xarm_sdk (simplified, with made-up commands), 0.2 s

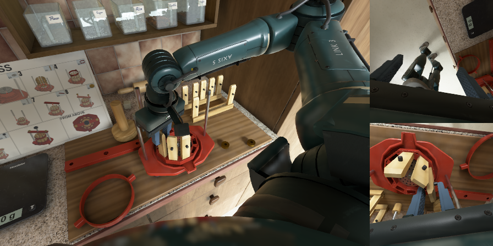R 379 -188 1052, 16 2 -99, -14 99 0, 26. L 282 281 1244, 0 0 -100, 65 -76 0, 110. Base. Head -38 45. Camera 94 -50 1410, 56 -44 -70, -61 -79 0
right.set_servo_cartesian([378.8, -187.8, 1051.9, 179.9, 9.3, -171.7])
right.set_gripper_position(203)
left.set_servo_cartesian([282.1, 280.8, 1244.0, -179.9, 0.0, 40.3])
left.set_gripper_position(850)
base.move(0.0, 0.0, 0.0)
head.move(-37.8, 44.6)

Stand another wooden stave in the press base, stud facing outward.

right.set_servo_cartesian([378.6, -187.8, 1052.3, 179.8, 9.3, -171.7])
left.set_servo_cartesian([282.0, 280.9, 1244.2, -179.9, 0.0, 40.3])
